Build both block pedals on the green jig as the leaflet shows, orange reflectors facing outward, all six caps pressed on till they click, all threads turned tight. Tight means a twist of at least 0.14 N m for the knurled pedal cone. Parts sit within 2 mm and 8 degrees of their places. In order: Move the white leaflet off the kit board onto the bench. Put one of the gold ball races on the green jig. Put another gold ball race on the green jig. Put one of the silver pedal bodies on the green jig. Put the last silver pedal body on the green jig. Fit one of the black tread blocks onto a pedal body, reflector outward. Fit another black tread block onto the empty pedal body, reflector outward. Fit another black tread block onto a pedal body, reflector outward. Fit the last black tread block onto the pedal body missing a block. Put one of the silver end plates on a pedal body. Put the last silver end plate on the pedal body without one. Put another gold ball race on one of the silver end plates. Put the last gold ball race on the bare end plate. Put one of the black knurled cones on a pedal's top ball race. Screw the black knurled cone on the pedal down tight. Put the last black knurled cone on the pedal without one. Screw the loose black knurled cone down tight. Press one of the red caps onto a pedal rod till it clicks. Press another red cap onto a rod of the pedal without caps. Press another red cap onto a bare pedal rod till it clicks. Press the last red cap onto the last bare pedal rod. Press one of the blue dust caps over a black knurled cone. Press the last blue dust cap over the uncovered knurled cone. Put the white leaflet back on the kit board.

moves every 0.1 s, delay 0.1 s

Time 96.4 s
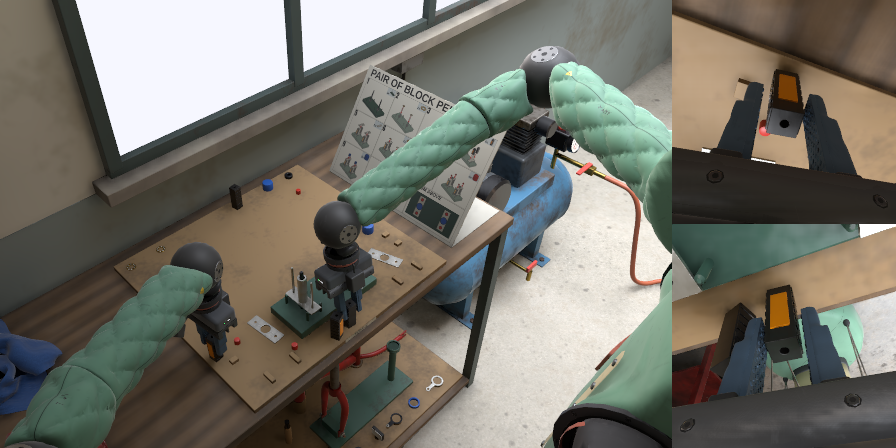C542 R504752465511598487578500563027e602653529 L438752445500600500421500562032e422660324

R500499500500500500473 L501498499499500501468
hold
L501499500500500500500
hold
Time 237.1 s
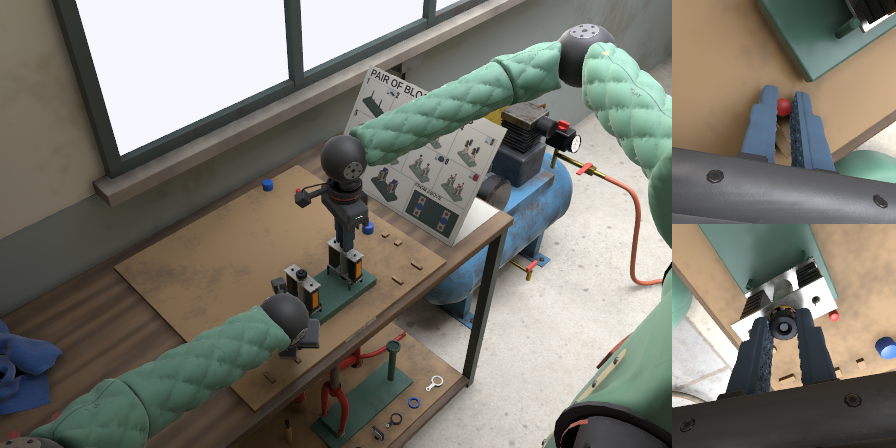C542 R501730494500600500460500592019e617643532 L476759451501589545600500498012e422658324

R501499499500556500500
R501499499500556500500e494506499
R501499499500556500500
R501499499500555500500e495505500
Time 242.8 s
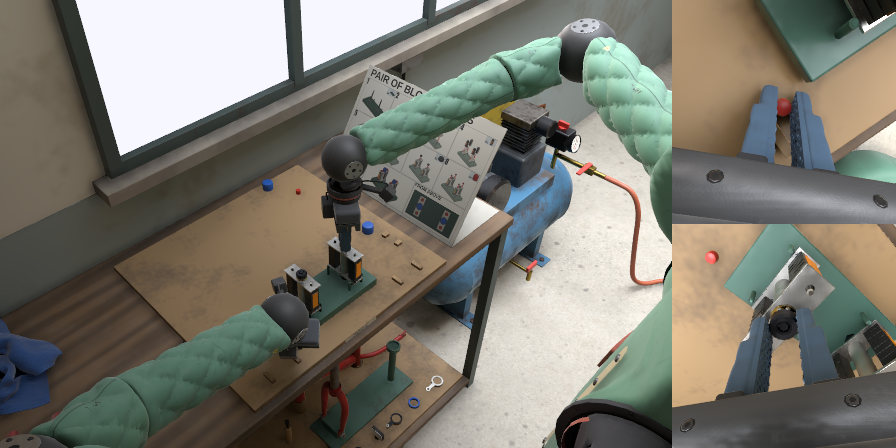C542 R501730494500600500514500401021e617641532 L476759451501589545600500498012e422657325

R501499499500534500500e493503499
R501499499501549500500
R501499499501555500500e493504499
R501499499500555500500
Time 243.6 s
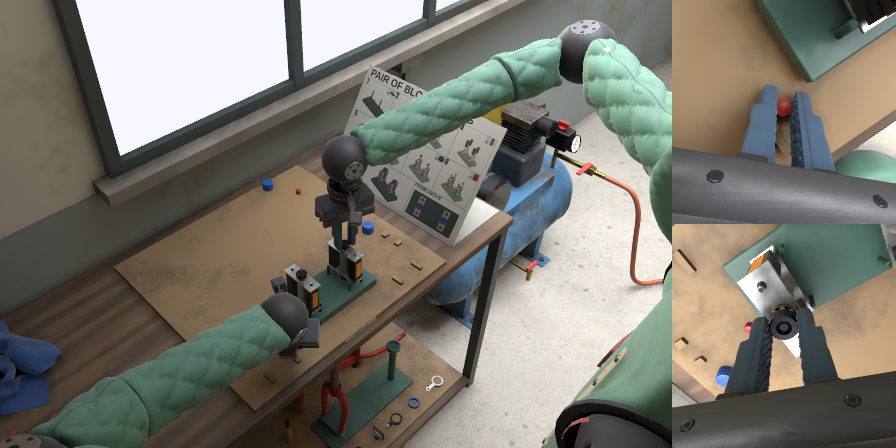C542 R501730494499600500406500465021e617641532 L476759451501589545600500498012e422657325

R501499499500555499500
R500499499500555500500
R501499499500554500500e493504499
R501499499500555499500
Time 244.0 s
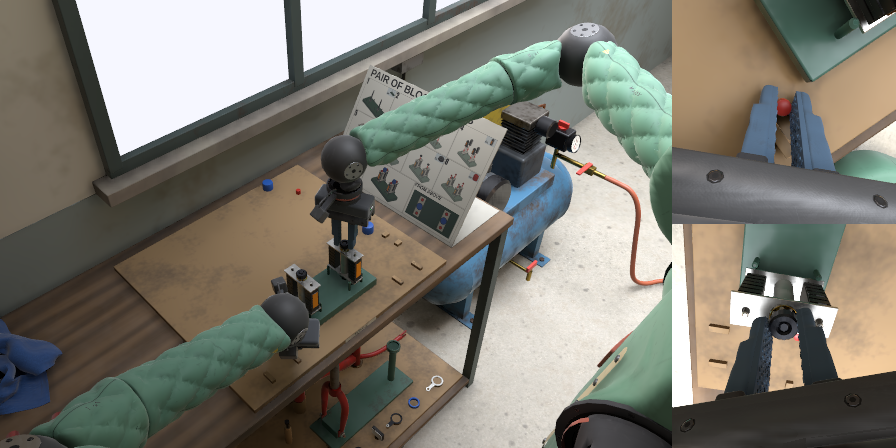C542 R501730494500600500411500545021e618643532 L476759451501589545600500498012e422658325

R501499499500555499500
R500499499500554500500e494507499
R500499499500555500500
R500499499500556500500e493504499
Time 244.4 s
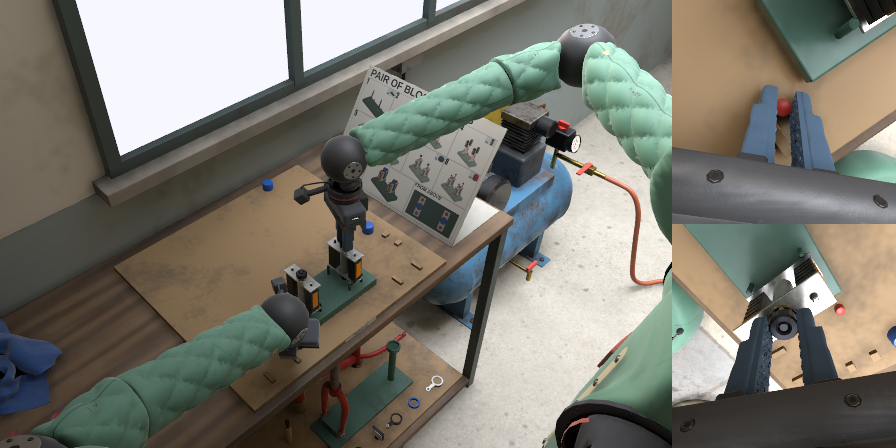C542 R501730494500600500471500596021e617643532 L476759451501589545600500498012e422658325

R500499499500556500500
R500499499500555500500e493504499
R500499499500556500500
R500499499500555500500e496506499
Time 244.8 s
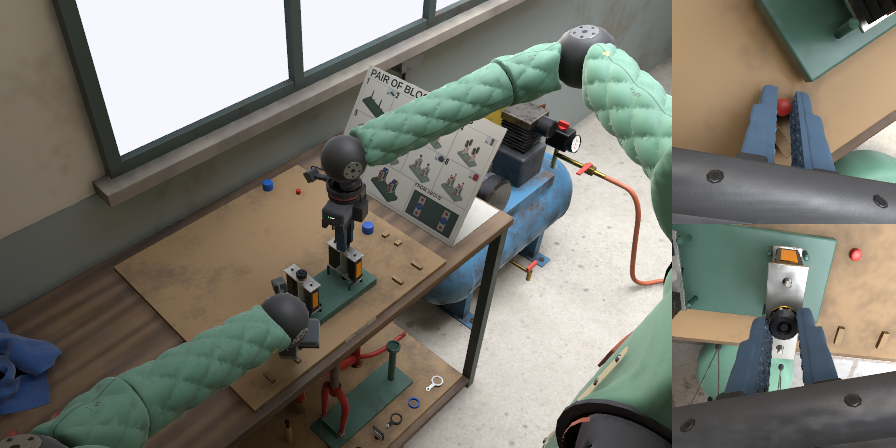C542 R501730494500600500559500581021e618644532 L476759451501589545600500498012e422657325

R500499499500556500500
R500499499500555500500e495505500
R500499499500555500500
R500499499500555500500e495504500
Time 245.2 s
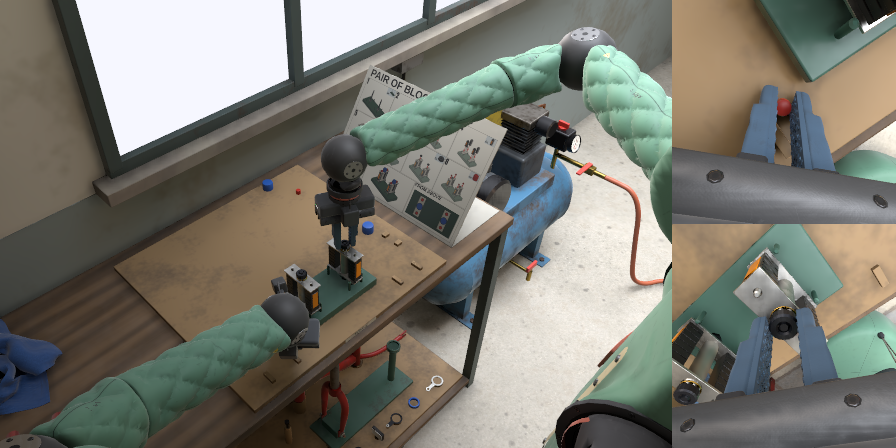C542 R501730493500600499598500521021e618645532 L476759451501589545600500498012e422658325

R500499499500556500500
R500499499500555500500
R500499499500556500500e494507499
R500499499500542500500
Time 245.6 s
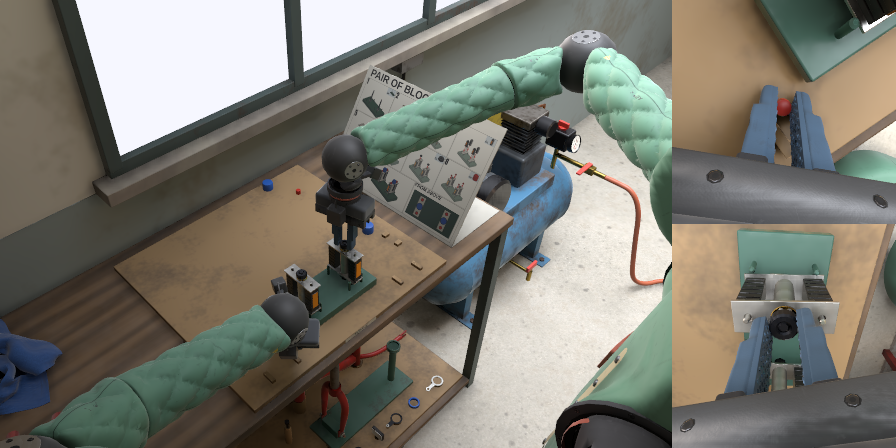C542 R501730494499600499581500442021e619646532 L476759451501589545600500498012e422658324

R500499499500521500500
hold
hold
R501499499500500500510
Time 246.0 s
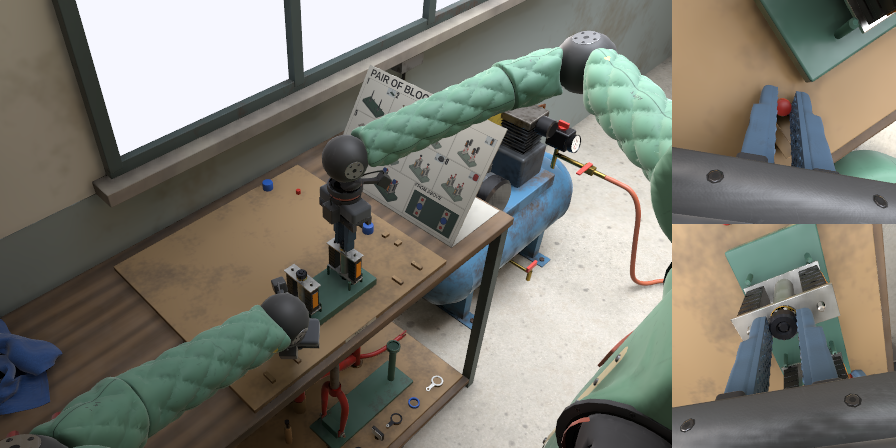C542 R501730494499600499562500421021e619647532 L476759451501589545600500498012e422657325

R501499499500500500508
hold
hold
R500499499500496500500
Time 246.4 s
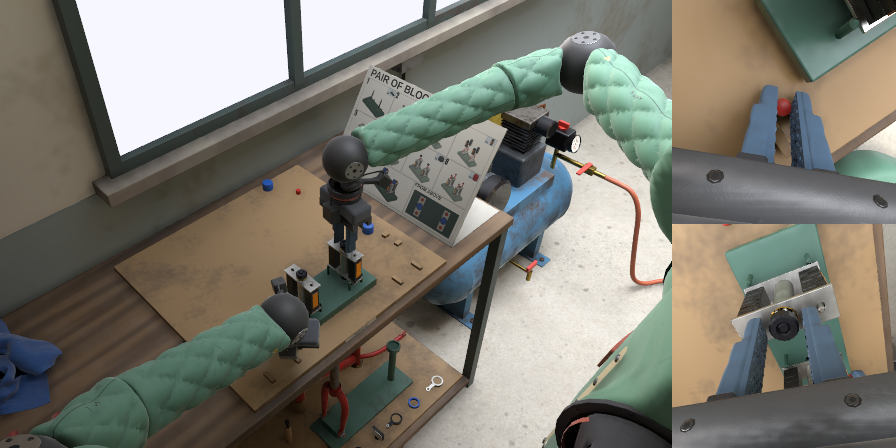C542 R501730494499600499561500421029e619647532 L476759451501589545600500498012e422657325

R500499499500477500500e492501499
R500498498500456500500
R501498498500446500500e492499499
R501498499500445500500
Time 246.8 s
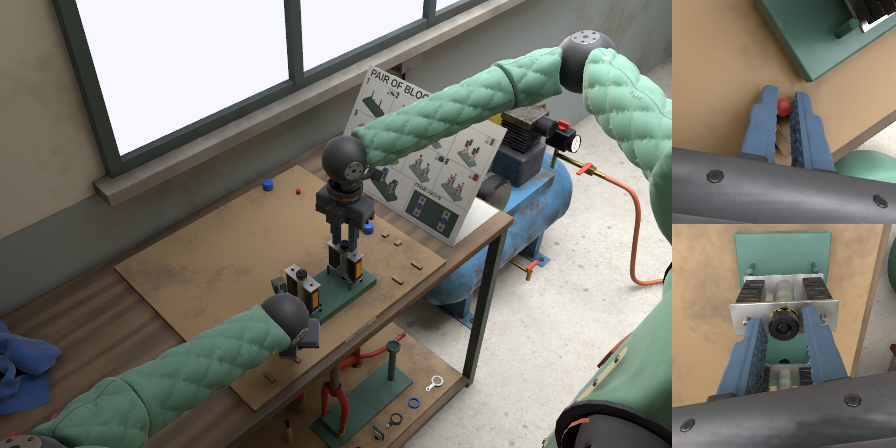C542 R501731493500600499589500455029e619647532 L476759451501589545600500498012e422658324

R500498500500445500500e493499500
R500498499500445500500
R500498499500445500500e493501500
R501499499500445500500
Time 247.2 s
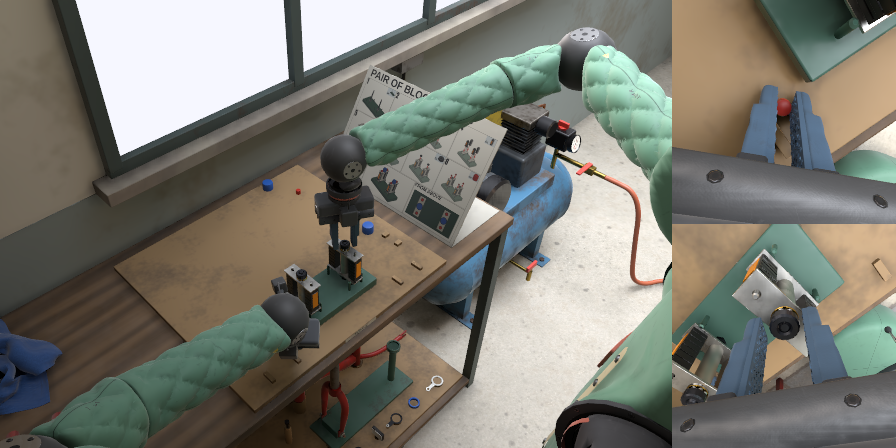C542 R501730493500600499594500534029e618645532 L476759451501589545600500498012e422658325

R501498499500445500500e494498499
R501499499500445500500 L501499499
R500498499500444500500
R501500499500445500500e494501499
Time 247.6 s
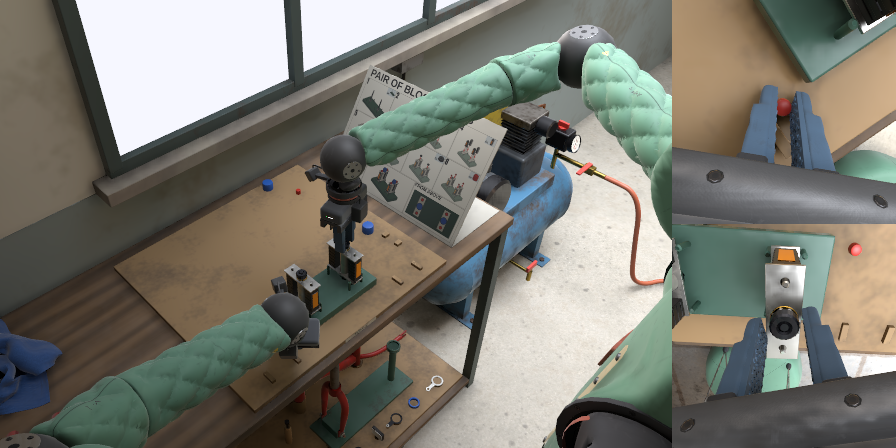C542 R501730493501600499539500592029e617644532 L476759451501589545600500498012e422657325

R501499500500445501500
R500498499500444500500e493499499
R500498499500444500500
R500498499500445500500e493501499
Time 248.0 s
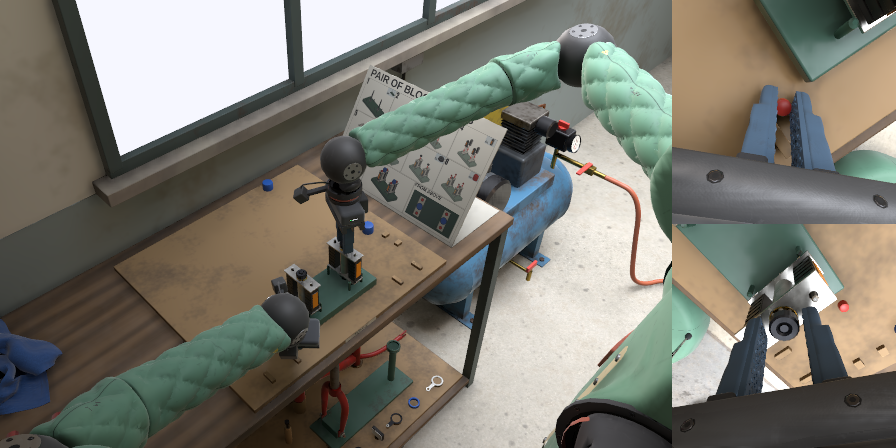C542 R501731493501600500459500591029e617643532 L476759451501589545600500498012e422657325

R501498499500445500500
R500498499500445500500e493500499
R500499499500445501500
R500498499500444501500e494500499
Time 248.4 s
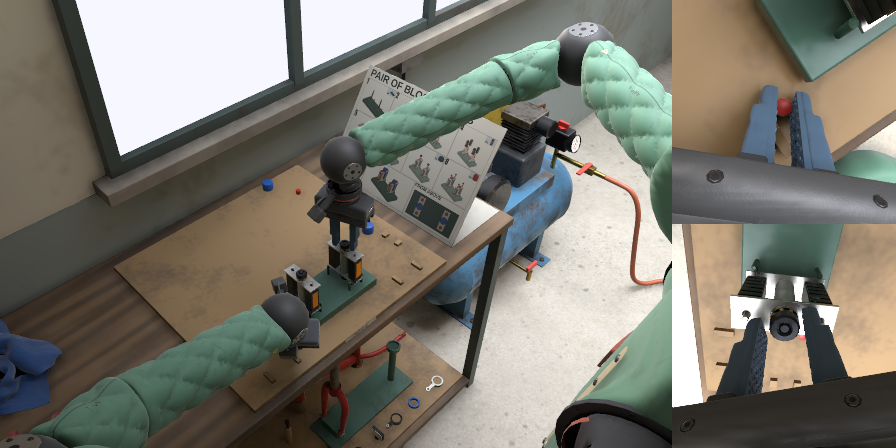C542 R501730494501600500405501532029e617642532 L476759451501589545600500498012e422657325

R501499499500445500500
R500498499500444500500e493500499
R501499499500446500500
R501498499500444500500
